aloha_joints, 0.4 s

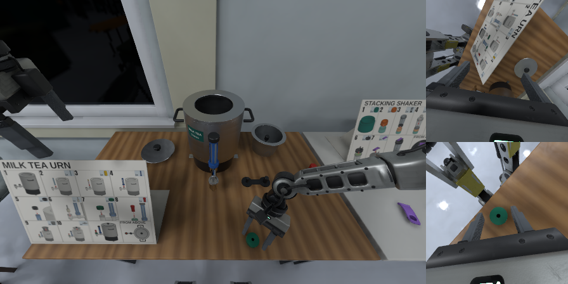R joints 75 45 -124 112 -81 48 -89, 227 -133 44, -43 31 -85, 59 81 0, 58. L joints 142 73 -121 116 -69 101 -29, 344 331 390, 0 0 -100, 94 35 0, 110. Torso joints 467. Base. Head 0 45. Camera 121 1 582, 71 1 -71, 1 -100 0
[2.487, 1.283, -2.117, 2.032, -1.202, 1.768, -0.499, 1.00, 1.314, 0.789, -2.161, 1.959, -1.413, 0.832, -1.561, 0.52, 0.467, 0.000, 0.000, 0.000, 0.008, 0.786]

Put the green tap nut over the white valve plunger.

[2.487, 1.283, -2.117, 2.032, -1.202, 1.769, -0.499, 1.00, 1.255, 0.759, -2.161, 1.888, -1.419, 0.802, -1.596, 0.53, 0.467, 0.000, 0.000, 0.000, 0.006, 0.784]
